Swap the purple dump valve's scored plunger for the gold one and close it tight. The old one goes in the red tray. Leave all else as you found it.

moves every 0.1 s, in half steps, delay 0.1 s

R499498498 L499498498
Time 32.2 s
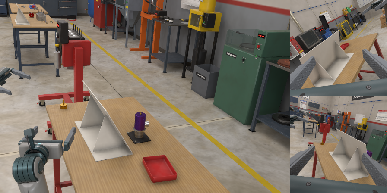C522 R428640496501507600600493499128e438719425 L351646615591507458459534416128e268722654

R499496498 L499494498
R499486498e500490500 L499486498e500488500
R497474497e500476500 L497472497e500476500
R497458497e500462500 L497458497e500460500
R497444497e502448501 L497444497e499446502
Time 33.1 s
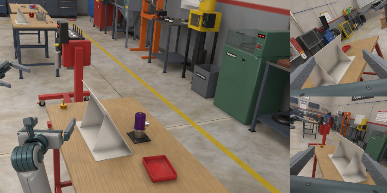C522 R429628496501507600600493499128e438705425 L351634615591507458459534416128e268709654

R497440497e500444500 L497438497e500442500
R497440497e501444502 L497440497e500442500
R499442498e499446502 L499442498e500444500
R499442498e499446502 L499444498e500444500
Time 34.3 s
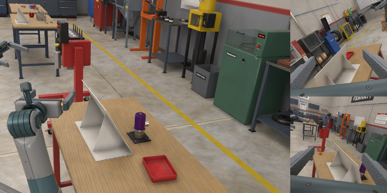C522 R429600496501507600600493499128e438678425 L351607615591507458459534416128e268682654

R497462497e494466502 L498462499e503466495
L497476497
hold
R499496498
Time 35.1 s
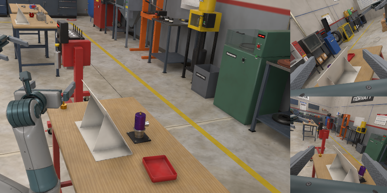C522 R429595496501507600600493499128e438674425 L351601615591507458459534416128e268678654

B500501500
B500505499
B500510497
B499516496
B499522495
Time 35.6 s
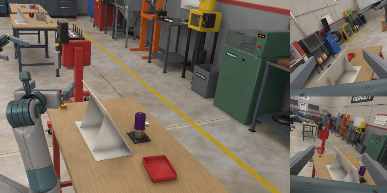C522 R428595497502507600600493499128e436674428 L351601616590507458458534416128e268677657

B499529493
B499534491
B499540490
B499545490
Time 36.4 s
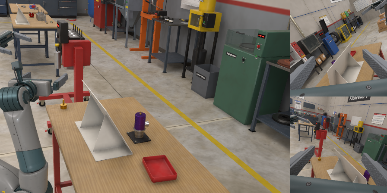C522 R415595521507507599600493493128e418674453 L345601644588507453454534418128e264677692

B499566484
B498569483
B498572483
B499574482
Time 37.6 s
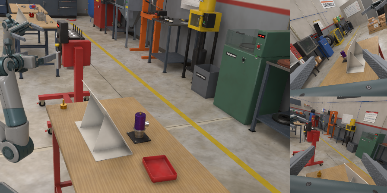C522 R388595590522507597597493478128e380674522 L337601722580507440442534426128e265677782

B499573482
B499571483
B499569484
B499565484
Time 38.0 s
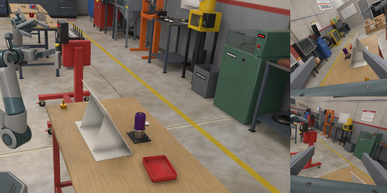C522 R381595613527507596596493473128e370674545 L338601748576507436438534430128e269677810

B498561485
B498557486
B499554487
B499549488
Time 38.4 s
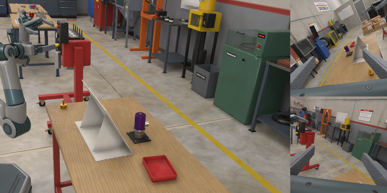C522 R376595632531507595595493469128e363674564 L339601769574507433435534432128e272677834

B499544489
B499538491
B499533492
B499527493
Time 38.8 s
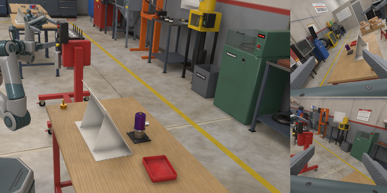C522 R374595647534507594594493466128e358674578 L340601784572507431433534434128e275677850

B499522494
B500516496
B500509498
B500504499
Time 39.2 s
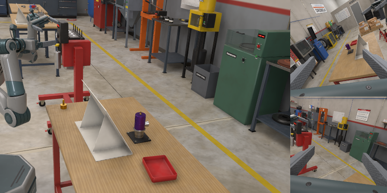C522 R373595653536507593593493465128e357674583 L341601791571507430432534435128e277677856

B500502499
B501505497
B502508494
B503513492
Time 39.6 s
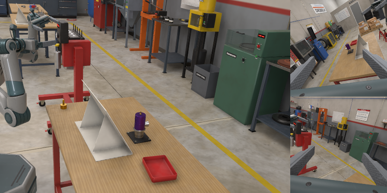C522 R372595653536507593593493464128e356673584 L342601791570507429432534436128e279677858

B504516490
B505520487
B506522484
B507526482
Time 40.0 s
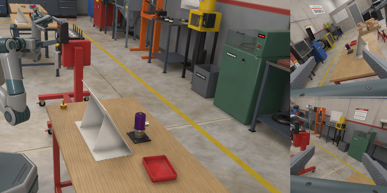C522 R373595657539507592592493461128e354673589 L347601796568507427430534438128e286677865

B508529480
B509533478
B509536476
B510539474
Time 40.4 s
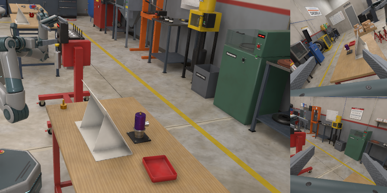C522 R373595662544507589590493456128e350674596 L355601802563507423426534442128e300677875

B511542472
B512545470
B513548468
B514551465
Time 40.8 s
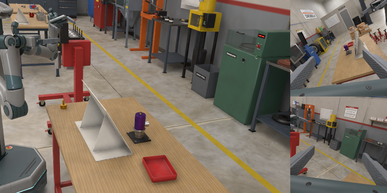C522 R374595670552507585586493449128e346674606 L368601811557507418421534448128e320677889

B515553464
B516556462
B516558461
B517560459
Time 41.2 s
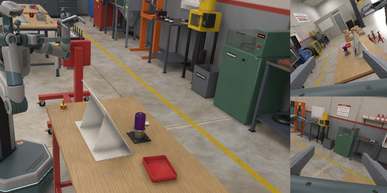C522 R377595679560507579580493440128e342674619 L386601821548507413416534457128e346677903

B517562458
B518565456
B519567454
B520569453
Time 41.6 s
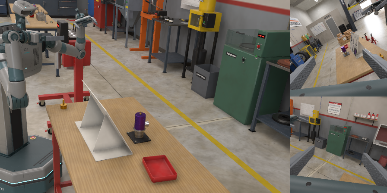C522 R381595690570507571572493431128e339674635 L407601830537507407412534468128e379677917

B520570453
B521571452
B521572451
B522574449
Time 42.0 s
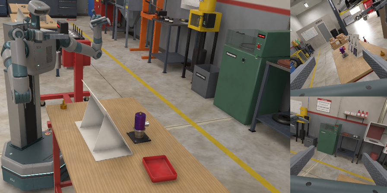C522 R387595702579507561562493421128e338674653 L432601836524507403408534480128e416677926

B522575449
B522576448
B522577448
B522577448
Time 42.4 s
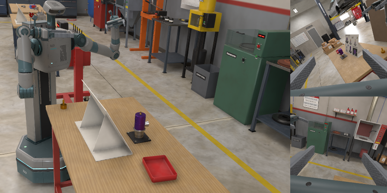C522 R396595713587507549549493413128e339674672 L460601839509507401406534494128e458677931

B523577448
B523578447
B523578447
B522578447
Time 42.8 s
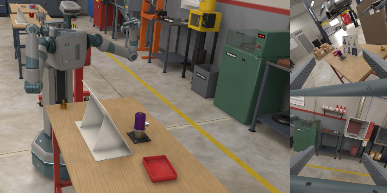C522 R406595723593507535536493407128e344674691 L489601838494507400406534508128e500677929

B523577447
B523577447
B522576448
B522576449
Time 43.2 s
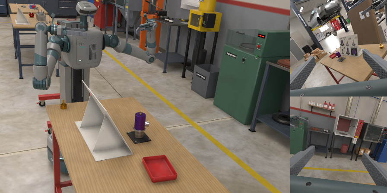C522 R418595732598507521521493402128e352674709 L517601833479507402409534522128e542677921

B522575449
B521574450
B521573450
B521572451
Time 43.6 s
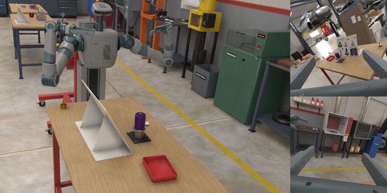C522 R430595738600507506507493400128e362674725 L543601824465507407413534535128e580677907

B520570452
B519568454
B519566455
B519565456
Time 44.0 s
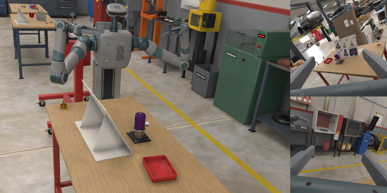C522 R442595742599507493493493400128e372674739 L566601812453507412418534547128e613677890

B518563458
B517561459
B516558461
B515556462
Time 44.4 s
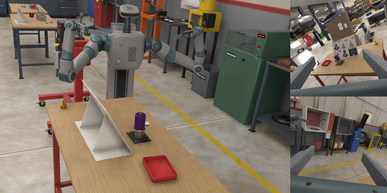C522 R454595744598507481481493402128e384674750 L585601799442507419425534556128e641677871

B514553464
B514551465
B513548468
B513545470
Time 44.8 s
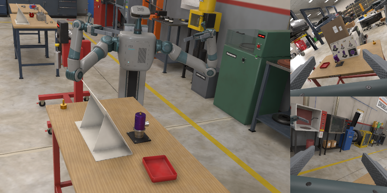C522 R463595746595507471471493405128e394674758 L599601786434507425431534564128e662677852

B512542472
B511539473
B509536475
B508533478
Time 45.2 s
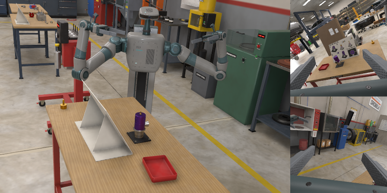C522 R471595745593507463464493407128e402674763 L610601775429507430436534569128e677677836

B507529480
B507526482
B506523484
B505520487
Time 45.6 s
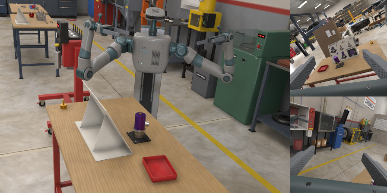C522 R476595745590507458458493409128e408673766 L616601767425507434440534572128e686677825

B504516490
B503512492
B502509494
B501505496
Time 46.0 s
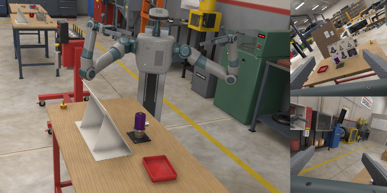C522 R479595745589507455456493411128e411673768 L620601762423507437442534574128e691677820

hold
hold
hold
B501502499
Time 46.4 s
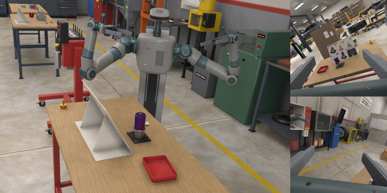C522 R479595745589507455455493411128e412673768 L620601762423507437443534574128e691677819

B504506496
B507511493
B511516489
B515522486
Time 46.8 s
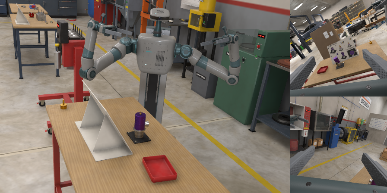C522 R480595744588507454454493411128e414674767 L621601759422507438444534575128e694677813

B519527482
B522532479
B525536476
B528541474
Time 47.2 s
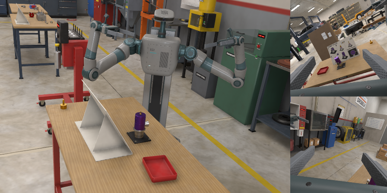C522 R485595738586507449450493414128e420674765 L626601745419507442448534578128e703677794

B531545471
B534548468
B537551466
B539555464
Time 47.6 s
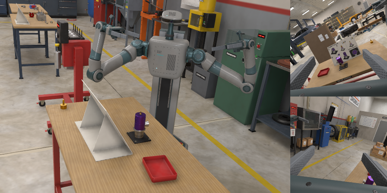C522 R492595728581507442442493419128e430674760 L634601723414507449455534582128e714677764

B541557462
B542559460
B543561460
B544562459
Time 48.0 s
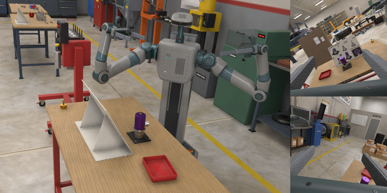C522 R500595714574507433434493425128e442674753 L640601694409507459464534587128e725677725

B545563458
B546563458
B546563458
B545562458
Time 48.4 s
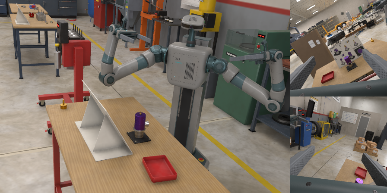C522 R507595698566507425425493434128e454674743 L643601661405507470474534590128e731677682

B544561459
B543560460
B542558461
B540556463
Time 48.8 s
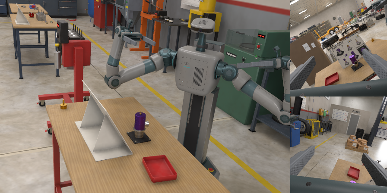C522 R511595682556507418418493443128e464673733 L643601629402507482485534593128e732677640

B537553465
B535550467
B533547469
B530543472
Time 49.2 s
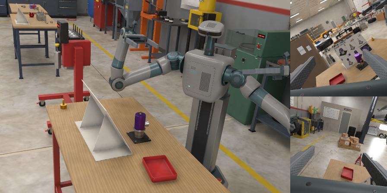C522 R514595668548507413413493452128e471673724 L639601602401507492495534594128e730677606

B527539474
B524534477
B520529481
B516524484
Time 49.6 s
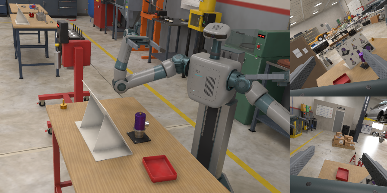C522 R514595657542507409410493458128e476673717 L635601583400507499501534594128e726677582

B513520487
B510514491
B506509495
hold
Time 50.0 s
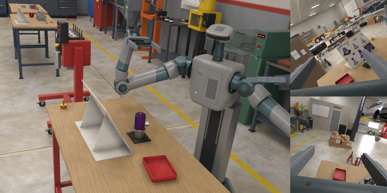C522 R515595653539507408408493461128e478673714 L633601574400507502504534594128e724677572

hold
hold
hold
hold
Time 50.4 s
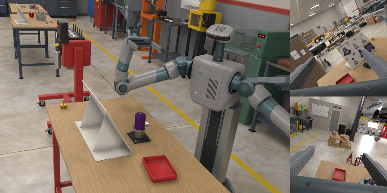C522 R514595653538507408408493461128e478673714 L632601575400507502505534594128e724677571

hold
hold
hold
R483520505507512496460 L483510490
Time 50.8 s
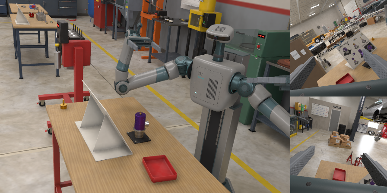C522 R514595653539507408408493461128e478673714 L632601574400507502505534594128e724677571

R462544505519526493460 L461526474
R433576507530544487460 L432546453
R413596510539558485485e492504596 L414558439
R402612513545566481500e492494625 L403566430
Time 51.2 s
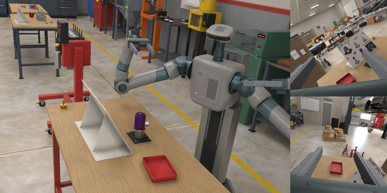C522 R506604653521518404402502479079e477675724 L624607568400507503505534594128e722681572

R399618516548570480500e491478636 L398570425
R398620521548570480500e493458643 L397574421
R399620525549570482500e493442637 L395574424
R399620527549570482500e494426618 L395574424498498499500
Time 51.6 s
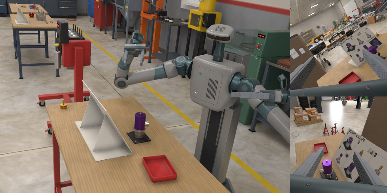C522 R490623655489542410403514519079e476670746 L608618556400507503505534594128e719684571

R402620528549572482500e492416590 L392574427495500497500
R402618530549572482500e490412559 L389574432493500496500
R405618531548572480500e488412530 L387576439488502493500
R407616533546570481500e488416508 L381578455478504488500
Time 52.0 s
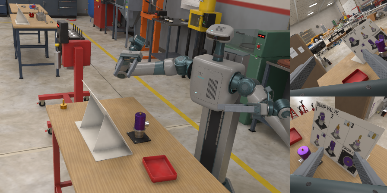C522 R475642658464566434419513557079e474657758 L590630545400509504507537593128e712684567

R412610533545568481500e486430487 L378576472468508482500
R427594529539558485500e487442475 L375572500455514473500
R444572524532544489500e488458474 L378566531441518467500
R467542516521528494500e492474477 L387556563428524458500
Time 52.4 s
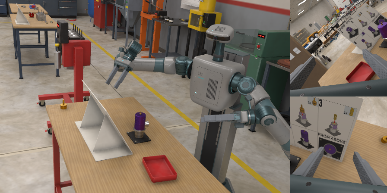C522 R462659662454582466444503583079e472647756 L570643542403522507518554582128e698681558

R484520511510514497500 L397544590418530453460
L405532604415536449460
L409522611415542449479
L411514611417550451500
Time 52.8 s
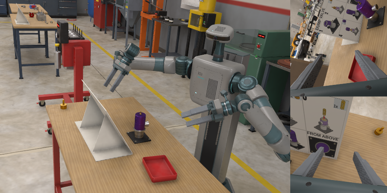C522 R460661664453584472449500586079e472645754 L554650557414550508548574547086e676671548

L411508613421556450500
L413502612427562448500
L415500611431568447500
L416500613437572447500
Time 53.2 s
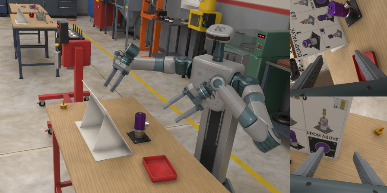C522 R460661663453584472449500586079e472645754 L539651574434575507575566496086e644655544

L418506613443576447500e307370545
Re500496500 L418512613450580450500e329362557
L419520610456584448500e344354572
L423530609462588448500e352362588
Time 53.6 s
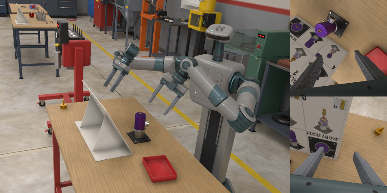C522 R459662664453584472449500586079e472645755 L525653592462592506577535447086e615633552

L424538605469592451500e350382607
L429550595473598456500e362406614
L438558582478602460500e376446612
R504496499 L455558561485592471500e405480589
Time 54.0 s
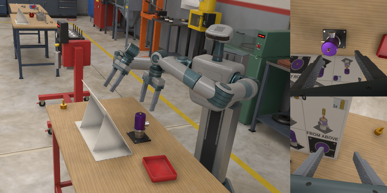C522 R459662664453584472449500586079e472645755 L513661608491600502544506410086e593616569

L470550542493574481500
L486532523497548490500
L496518509
hold
